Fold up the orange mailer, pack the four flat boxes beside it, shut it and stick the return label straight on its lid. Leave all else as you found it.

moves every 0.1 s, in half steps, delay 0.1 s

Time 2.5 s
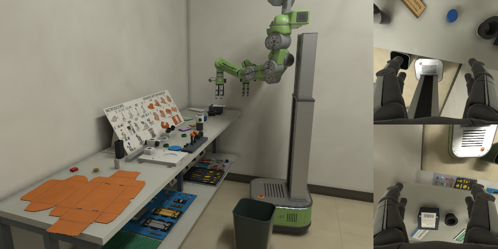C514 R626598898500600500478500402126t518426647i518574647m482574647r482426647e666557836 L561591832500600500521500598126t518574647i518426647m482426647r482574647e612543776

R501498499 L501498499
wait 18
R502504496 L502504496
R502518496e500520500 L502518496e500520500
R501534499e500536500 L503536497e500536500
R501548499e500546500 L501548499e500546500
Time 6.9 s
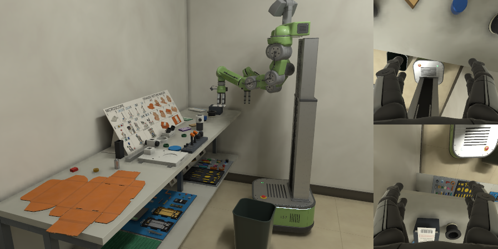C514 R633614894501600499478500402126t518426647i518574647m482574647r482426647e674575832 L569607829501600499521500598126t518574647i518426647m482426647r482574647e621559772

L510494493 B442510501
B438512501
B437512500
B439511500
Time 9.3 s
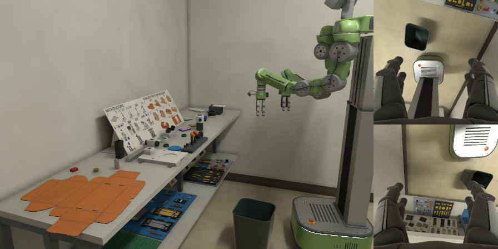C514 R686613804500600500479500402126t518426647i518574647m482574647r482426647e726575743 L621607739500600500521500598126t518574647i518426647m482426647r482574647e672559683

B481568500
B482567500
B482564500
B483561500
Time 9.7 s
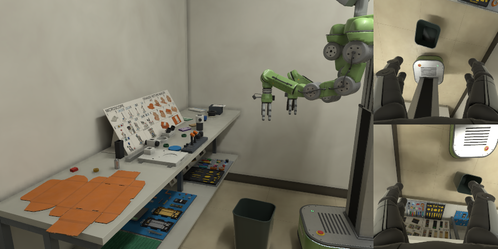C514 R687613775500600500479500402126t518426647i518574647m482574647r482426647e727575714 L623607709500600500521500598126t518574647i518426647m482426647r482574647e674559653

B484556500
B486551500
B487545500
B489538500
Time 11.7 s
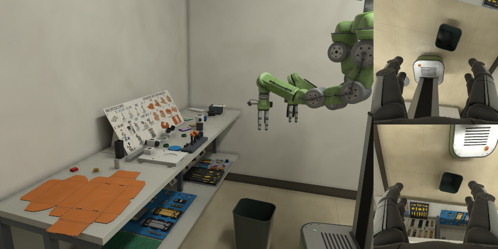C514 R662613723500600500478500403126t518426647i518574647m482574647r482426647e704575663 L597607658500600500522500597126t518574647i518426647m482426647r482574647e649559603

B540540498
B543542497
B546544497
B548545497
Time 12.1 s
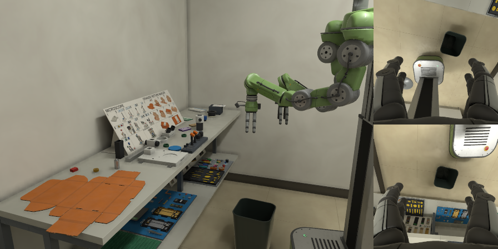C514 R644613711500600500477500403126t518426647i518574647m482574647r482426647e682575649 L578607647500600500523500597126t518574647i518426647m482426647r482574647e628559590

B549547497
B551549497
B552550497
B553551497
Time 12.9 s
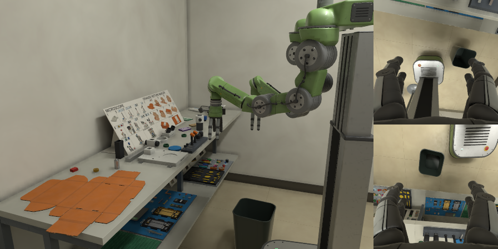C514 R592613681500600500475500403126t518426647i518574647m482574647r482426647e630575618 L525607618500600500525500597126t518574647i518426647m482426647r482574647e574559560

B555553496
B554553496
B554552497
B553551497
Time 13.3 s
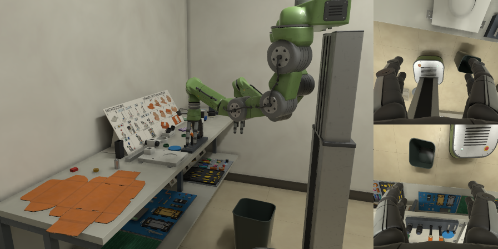C514 R565613666500600500474500403126t518426647i518574647m482574647r482426647e602575602 L497607603500600500526500597126t518574647i518426647m482426647r482574647e545559545

B551549497
B550548497
B548547497
B546545497
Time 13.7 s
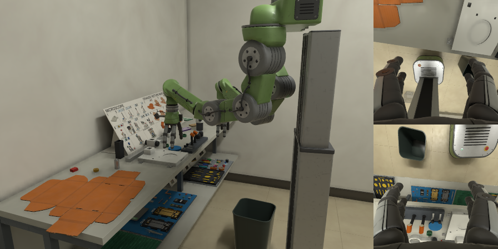C514 R537613650500600500473500404126t518426647i518574647m482574647r482426647e576575588 L469607588500600500527500596126t518574647i518426647m482426647r482574647e519559531

B544543497
B542540497
B539538498
B537536498
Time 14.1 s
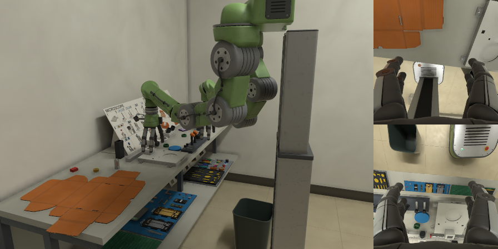C514 R519613640500600500472500404126t518426647i518574647m482574647r482426647e555575576 L450607578500600500527500596126t518574647i518426647m482426647r482574647e497559519

B534533498
B531529498
B527526498
B524523498
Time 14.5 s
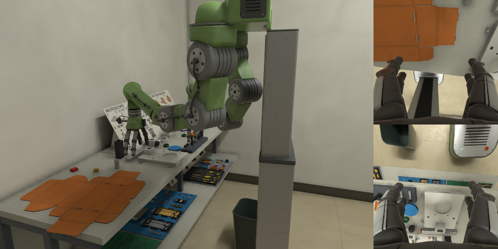C514 R503613631500600500472500404126t518426647i518574647m482574647r482426647e539575568 L434607570500600500528500596126t518574647i518426647m482426647r482574647e481559511

B520520499
B517516499
B513513499
B509509499
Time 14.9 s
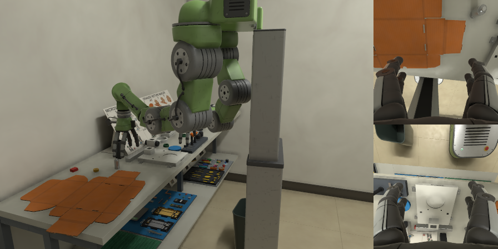C514 R494613627500600500471500404126t518426647i518574647m482574647r482426647e530575563 L425607566500600500528500596126t518574647i518426647m482426647r482574647e472559506

B506506500
hold
hold
hold
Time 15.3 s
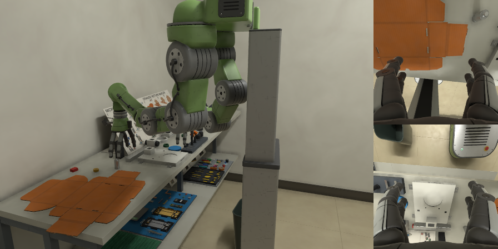C514 R492613626500600500471500404126t518426647i518574647m482574647r482426647e528575562 L423607565500600500528500596126t518574647i518426647m482426647r482574647e470559505

hold
hold
hold
R470498509 L506506475501474501500t500497500i500503500m500503500r500496500
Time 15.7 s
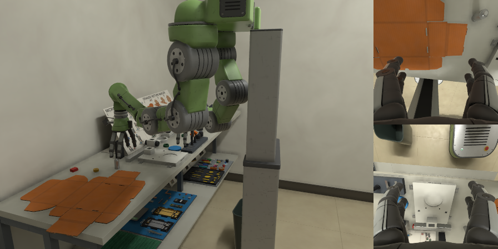C514 R492613626500600500471500404126t518426647i518574647m482574647r482426647e528575562 L423607565500600500528500596126t518574647i518426647m482426647r482574647e470559505

R440498521 L514514454501446504500t500491500i500509500m500509500r500491500
R411498531 L519518441501432504500t500488500i500512500m500512500r500488500
R394498533 L520518440501428504500t500490500i500511500m500511500r500489500
R383498527 L519520438500428506500t500493500i500511500m500511500r500489500
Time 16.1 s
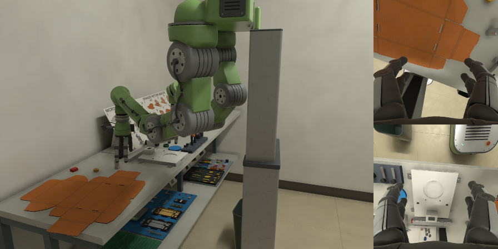C514 R472613633501600499471500404126t518426647i518574647m482574647r482426647e519575574 L427611553496600500477499597106t518561647i518439647m482439647r482560647e476567496

R379498514 L518522440500428506500t500494500i500511500m500511500r500489500
R382498488 L518520440501426504500t500495500i500511500m500511500r500489500
R388498462 L519518438501426504500t500494500i500511500m500511500r500489500
R399500436 L520520437500426506500t500493499i500511495m500511495r500489495
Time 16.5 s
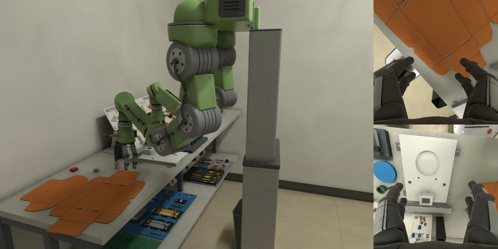C514 R450614631501600499471500404126t518426647i518574647m482574647r482426647e505574582 L430614542493600499435496576088t518555647i518451647m482451647r482549647e483574486

R409502418 L520520437500428506500t500492500i500511491m500511491r500489491
R418502407 L519520438500428506500t500491500i500512486m500512486r500488486
R421502404 L518520440501428504500t500491496i500511488m500511488r500490488
R424504401 L518520440501426504500t500491492i500504493m500504493r500496493
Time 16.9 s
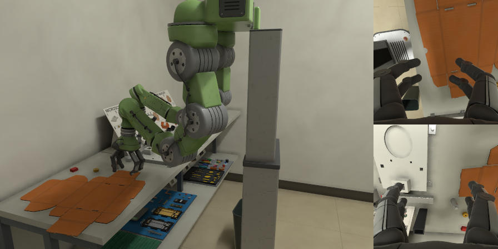C514 R431615613501600500471500404126t518426647i518574647m482574647r482426647e496574578 L434619529490599495406492532061t518544646i518467634m482467634r482533634e490579477

R428504400 L518520440501426504500t500491489i500503497m500503497r500497497
R436506396e470480468 L519520441500428506500t500489489i500499500m500499500r500501500e516512482
R443506392500498503500 L519520441500428506500t500490497i500506497m500506497r500494497
R451508387 L519518441501428507500t500503502i500501500m500501500r500499500
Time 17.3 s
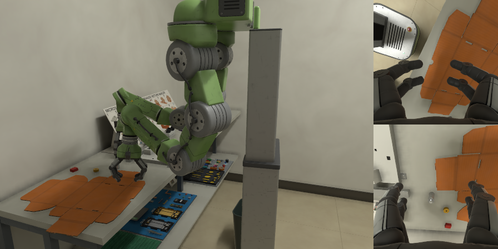C514 R415616588500600501472501404126t518426647i518574647m482574647r482426647e489572571 L438624515490599490405488472043t518530635i518471630m482471630r482529630e496583470

R457508387499496501500 L517520443503434506500t500502499
R461506397 L511512465500458503500t500499495
R469506414 L505504487t500495497i500507498m500507498r500493498
R482504446 Lt500500499i500499500m500499500r500501500
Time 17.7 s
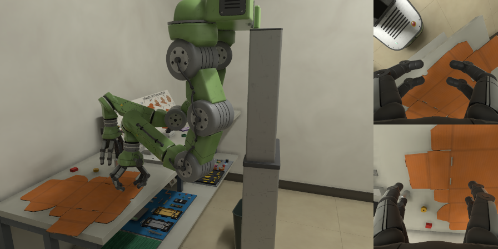C514 R408618568501600501474501404126t518426647i518574647m482574647r482426647e483571564 L439626508491599488415486449041t518530632i518473630m482473630r482527630e500584466

R494500476 L501498501500500500500t500499499i500503499m500503499r500497499
R500498494 Lt500500498i500496501m500496501r500504501
hold
hold
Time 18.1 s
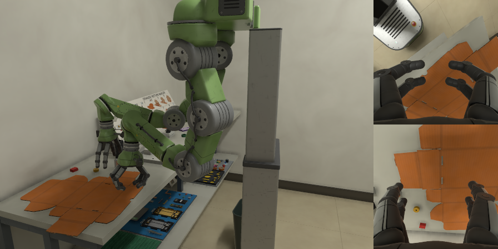C514 R407618566500600500473500404126t518426647i518574647m482574647r482426647e482571563 L439626509491599489415486449043t518530631i518471631m482471631r482529631e500584466

R503500500 Li500499500m500499500r500501500
hold
hold
R503498500
hold
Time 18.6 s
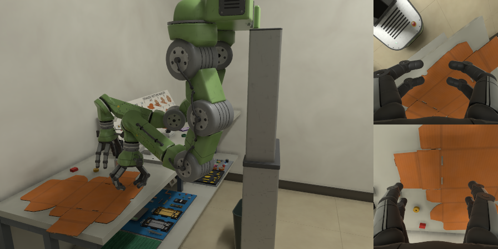C514 R407618566500600500474500404126t518426647i518574647m482574647r482426647e483571563 L439626509491599489415486449044t518530631i518470631m482470631r482530631e500584466

hold
R503498500
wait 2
B502503502
B507512507
B513521513
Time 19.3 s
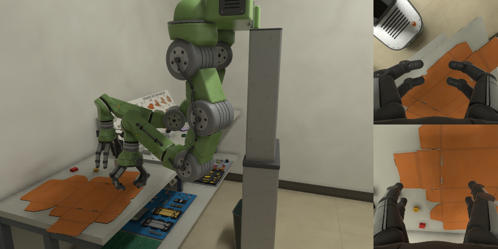C514 R406618565500600499474499403126t518426647i518574647m482574647r482426647e481571561 L438625507491599488416486448044t518530631i518470631m482470631r482530631e499584464

L496502493 B513522513
R493500490503498500500 B508513508
hold
hold
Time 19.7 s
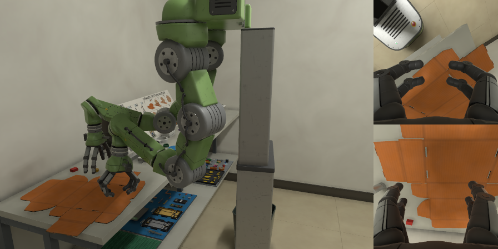C514 R396619554501600501478501403126t518426647i518574647m482574647r482426647e474571555 L431626497492599489417487446044t518530631i518470631m482470631r482530631e495584458

hold
hold
hold
R493502493
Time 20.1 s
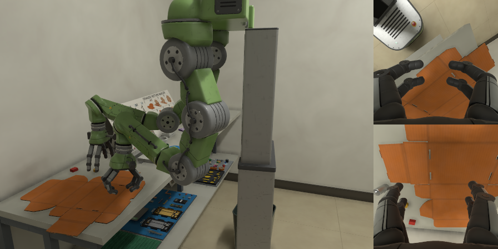C514 R399618557499600500477500403126t518426647i518574647m482574647r482426647e475571555 L433625500491599488417486446044t518530631i518470631m482470631r482530631e495584459

hold
hold
hold
hold
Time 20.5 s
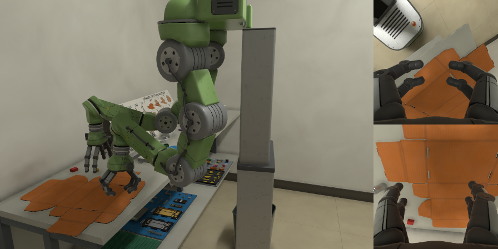C514 R399618556500600501478500403126t518426647i518574647m482574647r482426647e474571555 L433626499491599488417486446044t518530631i518470631m482470631r482530631e495584459

R511532515500502500500 L503526492493502512500
R516566523500504500500 L503554480484504524500
R518580525500506500500 L505566476481504532500
R515574519499504501500 L505558479482504531500
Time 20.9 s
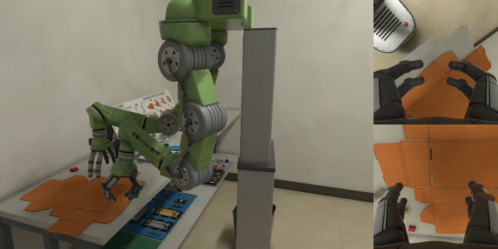C514 R401629560500600500475500403126t518426647i518574647m482574647r482426647e478575556 L433635496477595479419470450044t518530631i518470631m482470631r482530631e500587454

R510568510499502501500 L503536486491504520500
R504560504 L503512494
R501546501
R503530500 L501498501500500500500
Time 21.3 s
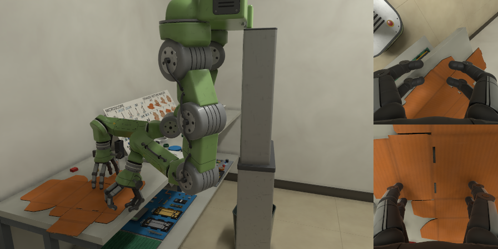C514 R402642561500600500474500403126t518426647i518574647m482574647r482426647e479577557 L433639494469592476421461453044t518530631i518470631m482470631r482530631e502587450

R503514500
R507508499 L504500499
R519508494 L519500494500498500500
R533508486500498500500 L534500490
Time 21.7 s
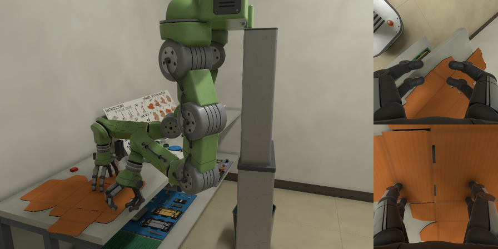C514 R403643561499600500474500403126t518425646i518574647m482574647r482426646e480578557 L434639493469592475421461452044t518530631i518470631m482470631r482530631e503587450

R543508482499496499500 L544500486500496500500
R547508480500496497500 L547500486
R546508479500496497500t500501501 L547498486500496500500
R545508480499496499500r500501501 L544498486500496500500
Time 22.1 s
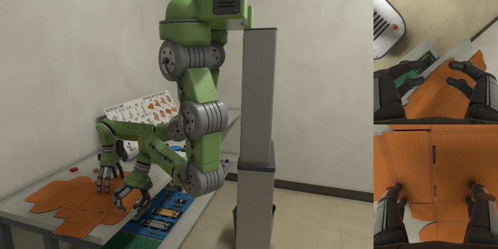C514 R410643557499600500476500403126t518425646i518574646m482574647r482425646e488581555 L444639491469592475423460451044t518530631i518470631m482470631r482530631e506586443

R543508482499496499500t500502501 L544500486499496499500
R542508483500496497500r500502501 L541500489
R530508488500496497500 L527500491500498500500
hold
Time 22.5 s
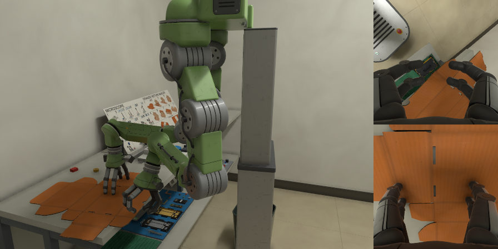C514 R417643554499600500479500402126t518426647i518575646m482575646r482425647e494583554 L451639488469592474424460449044t518530631i518470631m482470631r482530631e507584437

Rt501502500r500503500
R507508499 L501500501
Ri500498501 L501500501
Rr500503501
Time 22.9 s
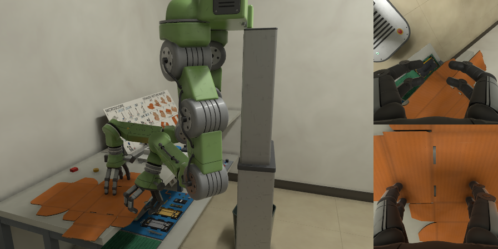C514 R417643554499600500479500402126t519426646i518575646m482575646r482426646e494583555 L451639488470592474424460449044t518530631i518470631m482470631r482530631e507584437

Rm500499501
Rr500503502
Ri500497501m500498501
Rt500503501
L500502500
R507520499 L494518500
R507534499 L487538501500502497500
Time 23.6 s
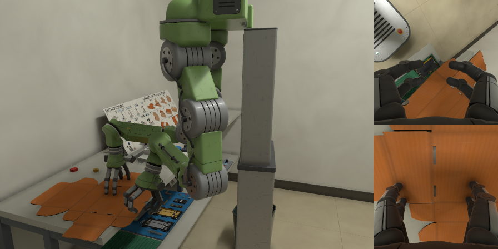C514 R417643554499600500479500402126t519426646i518575646m482574647r482425646e494583554 L451640488470592474424460449044t518530631i518470631m482470631r482530631e507584437

R507536499t500503502 L480544502
R508536500i500497502r500504502 L473538503
Rt500504503 L466524507500502500500
Rr500505502 L466510507
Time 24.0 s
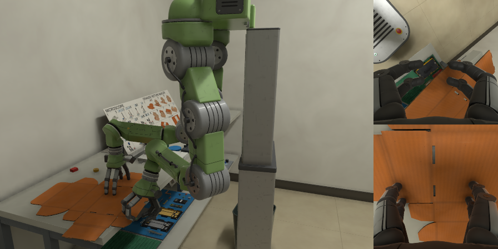C514 R417643554499600500479500402126t519424646i518574646m482574647r482424646e493583555 L447648488471592474423461450044t518530631i518470631m482470631r482530631e507586441

Rt499505502 L477494508
Ri500497501m500499500r500506502 L490482504
Rt499506502 L496474501503500497500
Rr500506502 L493468501504500493500
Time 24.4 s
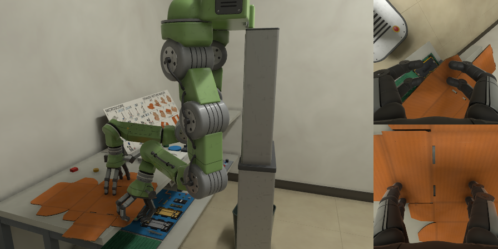C514 R417643554499600500479500402126t519424646i518574647m482574647r482425646e493583555 L444646489470592475422461450044t518530631i518470631m482469631r482530631e507586443

L489464502505500490500
L483462505507500488500
Rt499507502r500507503 L476462506509500486500m500503498
L469462507510500485500m500504497
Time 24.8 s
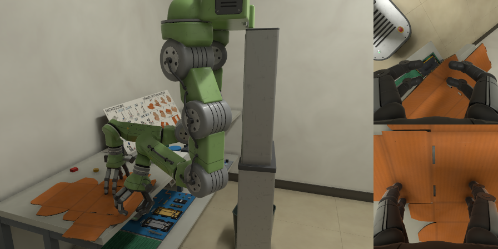C514 R417643554499600500479500402126t519425646i518575646m482574646r482425646e493583555 L442638489479596480419471448044t518530631i518470631m482467632r482530631e507586447

Ri500496502m500498501 L464468509509500486500m500505497
Rt499508503 L460472510509500486500m500506497
L453478511507500488500m500506497
Ri500495502r500507502 L451484513507498488500m500507496
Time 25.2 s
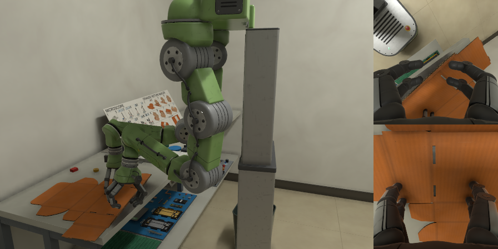C514 R417643554499600500479500402126t519425646i518575646m482574646r482425646e493583555 L436633491487598485417481447044t518530631i518470631m482467632r482530631e501586454

L453492520506498492500
Rt499508503r500508502 L454498527
L458506534m500506497
Rt499509503i500494502 L462516538
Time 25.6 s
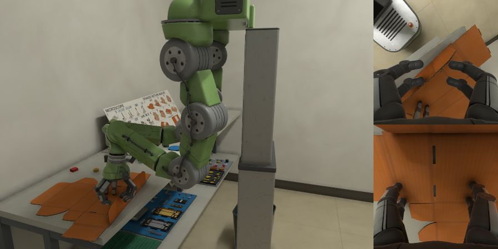C514 R417644554499600500478500402126t519425646i518575646m482575646r482426646e493583555 L427632495492599488417487447044t518530631i518470631m482471629r482530631e492586461

Rr500507503 L466522540m500503499
Rm500497502r500507503 L469526534
L472530526m500500501
Rt499510503i500493503 L477532519m500499502
